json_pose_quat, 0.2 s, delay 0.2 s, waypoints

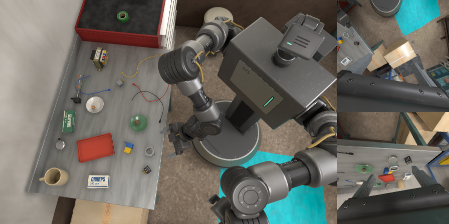R 524 -79 121, 55 -27 -79, 44 90 0, 100. L 561 244 391, 0 0 -100, 0 100 0, 110. Base. Camera 641 106 1135, -20 -27 -94, -77 64 -2
{"right": {"position": [0.524, -0.079, 0.121], "rotation": [0.318, 0.212, 0.921, -0.075], "gripper": 0.100}, "left": {"position": [0.561, 0.244, 0.391], "rotation": [0.000, 0.000, 1.000, 0.000], "gripper": 0.110}, "base": [0.000, 0.000, 0.000]}

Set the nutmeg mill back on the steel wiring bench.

{"right": {"position": [0.517, -0.077, 0.128], "rotation": [0.315, 0.213, 0.922, -0.076]}, "left": {"position": [0.561, 0.243, 0.390]}}
